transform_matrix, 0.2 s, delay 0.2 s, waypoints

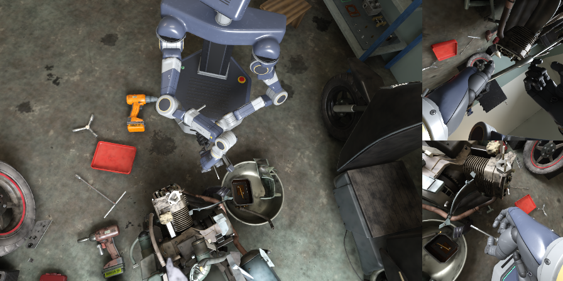R 550 91 395, -9 35 -93, 48 -81 -35, 13, tips 17 27 106, 18 67 108, 6 44 74, -10 40 66, -22 40 60. L 440 -5 404, 58 -45 68, -47 50 73, 0, tips 54 -100 78, 23 -47 56, 5 -45 53, -12 -42 47, -29 -42 44. Base. Camera 930 -4 1641, -38 4 -92, -16 98 11
right matrix: 0.874 0.476 -0.095 0.550 0.477 -0.805 0.352 0.091 0.091 -0.353 -0.931 0.395; gripper: 0.013; thumb: 0.017 0.027 0.106; index: 0.018 0.067 0.108; middle: 0.006 0.044 0.074; ring: -0.010 0.040 0.066; little: -0.022 0.040 0.060
left matrix: 0.671 -0.466 0.576 0.440 0.737 0.500 -0.454 -0.005 -0.076 0.730 0.680 0.404; gripper: 0.000; thumb: 0.054 -0.100 0.078; index: 0.023 -0.047 0.056; middle: 0.005 -0.045 0.053; ring: -0.012 -0.042 0.047; little: -0.029 -0.042 0.044
base: 0.000 0.000 0.000

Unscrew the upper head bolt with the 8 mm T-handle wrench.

right matrix: 0.874 0.476 -0.095 0.546 0.477 -0.806 0.351 0.102 0.091 -0.353 -0.931 0.368; gripper: 0.014; index: 0.018 0.066 0.108; little: -0.022 0.039 0.060
left matrix: 0.671 -0.461 0.581 0.441 0.737 0.501 -0.454 -0.005 -0.081 0.732 0.676 0.404; index: 0.023 -0.049 0.055; middle: 0.005 -0.048 0.052; ring: -0.013 -0.045 0.046; little: -0.030 -0.044 0.043
